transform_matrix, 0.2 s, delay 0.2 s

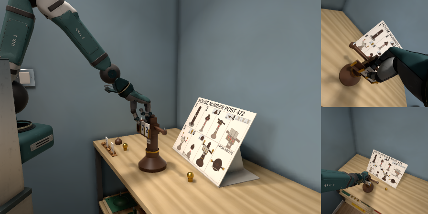R 323 -377 1031, -2 -12 -99, 64 -77 8, 5, tips 16 31 124, 16 59 125, 7 43 70. Base. Camera -612 -610 1278, 97 16 -19, 17 -99 0
matrix: 0.771 0.637 -0.020 0.323 0.631 -0.767 -0.115 -0.377 -0.088 0.076 -0.993 1.031; gripper: 0.005; thumb: 0.016 0.031 0.124; index: 0.016 0.059 0.125; middle: 0.007 0.043 0.070
base: 0.000 0.000 0.000

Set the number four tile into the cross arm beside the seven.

matrix: 0.771 0.635 0.046 0.353 0.637 -0.768 -0.067 -0.339 -0.007 0.081 -0.997 1.058; gripper: 0.008; thumb: 0.015 0.031 0.124; index: 0.015 0.064 0.125; middle: 0.007 0.044 0.074
